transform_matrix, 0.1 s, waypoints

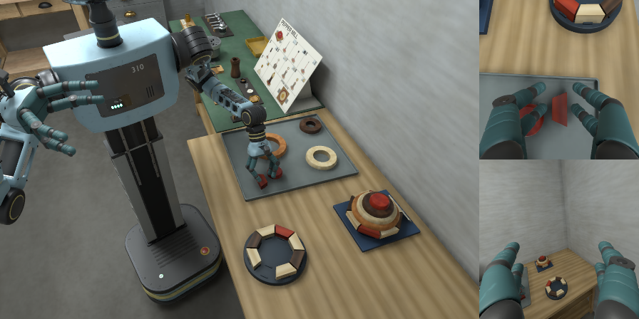R 398 -153 607, 65 76 -7, 75 -65 -11, 112, tips 19 -66 131, 19 66 131, -19 66 131, -19 -66 131. L 331 330 72, 49 -11 -87, -25 -97 -1, 38, tips 19 27 131, 19 -27 131, -19 -27 131, -19 27 131. Base. Camera 957 -162 984, -59 36 -72, 54 84 -2
right matrix: 0.130 0.749 0.650 0.398 -0.018 -0.654 0.757 -0.153 0.991 -0.110 -0.072 0.607; gripper: 0.112; thumb: 0.019 -0.066 0.131; index: 0.019 0.066 0.131; middle: -0.019 0.066 0.131; ring: -0.019 -0.066 0.131
left matrix: 0.837 -0.247 0.488 0.331 -0.219 -0.969 -0.114 0.330 0.501 -0.011 -0.866 0.072; gripper: 0.038; thumb: 0.019 0.027 0.131; index: 0.019 -0.027 0.131; middle: -0.019 -0.027 0.131; ring: -0.019 0.027 0.131
base: 0.000 0.000 0.000

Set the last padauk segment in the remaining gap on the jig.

right matrix: 0.129 0.749 0.650 0.398 -0.018 -0.654 0.757 -0.153 0.991 -0.110 -0.071 0.607
left matrix: 0.813 -0.250 0.526 0.325 -0.306 -0.952 0.020 0.327 0.496 -0.177 -0.850 0.048
